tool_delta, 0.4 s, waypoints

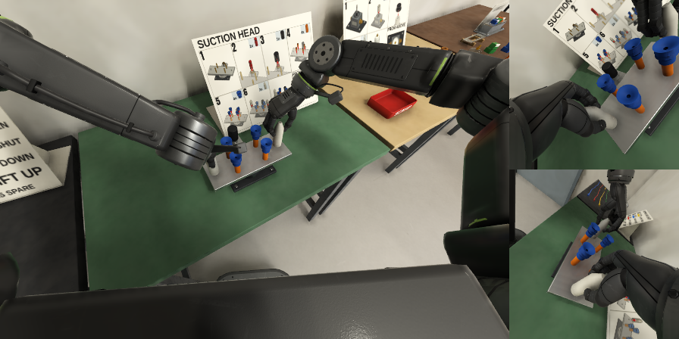R 71 388 385, 1 100 0, -96 1 -28, 21, tips 12 26 103, 20 60 105, 5 58 105, -8 34 53, -18 33 48. L -109 386 281, 0 100 0, 25 0 -97, 21, tips 13 -23 104, 19 -56 105, 5 -58 105, -8 -33 53, -17 -33 48. Base. Camera 510, 0 84 55, 100 0 0

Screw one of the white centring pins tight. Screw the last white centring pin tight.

R502502499499500604485t502510498i499493499m500493498r500500497l501500497 L496499500500499604485t500486496i499506498m500509498r500500497l501500497 B500500500
